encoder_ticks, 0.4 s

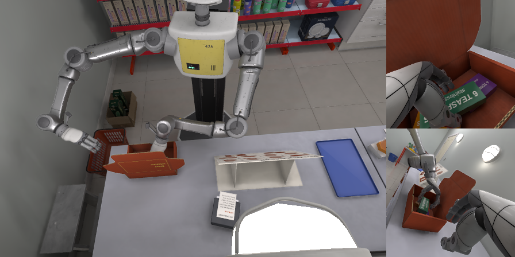R joints 48 82 -78 65 -8 74 65, 581 -479 974, 11 41 -91, 23 88 43, 39, tips 14 23 134, 25 78 135, 7 79 135, -11 79 131. L joints 55 7 -77 94 15 -78 101, 562 -213 851, -1 -31 -95, -100 4 0, 57, tips 12 -13 134, 25 -86 136, 7 -87 136, -12 -87 132. Torso joints 739. Base. Camera 952 156 1886, -50 -15 -85, -17 98 -7
2594,2984,1165,2784,1953,2889,2789,39,14,23,134,25,78,135,7,79,135,-11,79,131,2675,2130,1175,3118,2221,1162,3200,57,12,-13,134,25,-86,136,7,-87,136,-12,-87,132,739,0,0,2048

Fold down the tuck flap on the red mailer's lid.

2600,2974,1152,2783,1986,2858,2885,31,15,27,134,25,74,135,7,74,135,-11,74,131,2707,2137,1203,3164,2255,1107,3199,43,14,-21,134,25,-77,136,7,-78,136,-12,-78,131,743,0,0,2048
